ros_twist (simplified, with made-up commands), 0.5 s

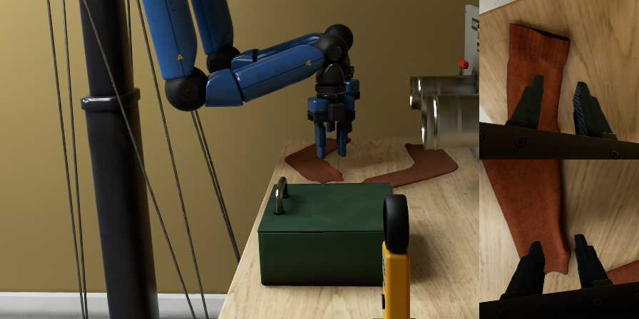R 421 -121 51, -2 -1 -100, 93 36 -2, 38. L 436 114 53, -1 0 -100, 88 -47 -1, 38. Base. Camera 469 -1682 453, -16 95 -25, 99 15 -6

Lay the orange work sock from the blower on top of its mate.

right_twist: {linear: {x: 0.063, y: -0.046, z: 0.027}, angular: {x: -0.01, y: -0.07, z: -0.96}}
right_gripper: {position: 0.038}
left_twist: {linear: {x: 0.217, y: -0.035, z: 0.028}, angular: {x: -0.47, y: 0.01, z: 0.75}}
left_gripper: {position: 0.038}
cmd_vel: {linear: {x: 0.000, y: 0.000}, angular: {z: 0.000}}
